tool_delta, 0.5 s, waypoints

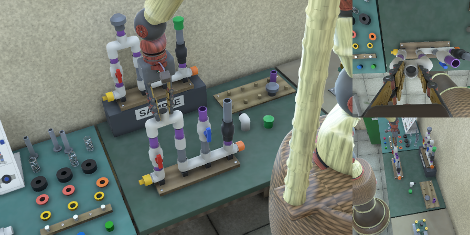R -107 772 942, 1 100 -1, 92 0 39, 32. Base. Camera 1087, -6 65 76, 100 9 0

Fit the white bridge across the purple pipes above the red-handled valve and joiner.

R499501525500500501468 B500500500
